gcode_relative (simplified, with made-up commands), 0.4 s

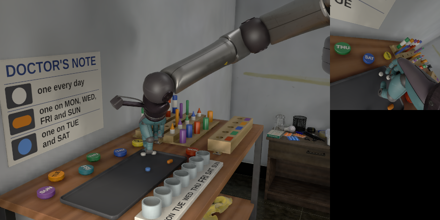R 584 -85 22, -1 0 -100, 43 -90 0, 13, tips 18 27 107, 17 67 108, 7 44 74, -9 40 66, -21 39 59. Base. Camera 320 747 362, 24 -94 -24, -97 -25 0

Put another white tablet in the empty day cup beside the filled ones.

G91 G1 X5.1 Y-3.6 Z-15.6 A-0.3 B0.0 C-4.0 S13.7
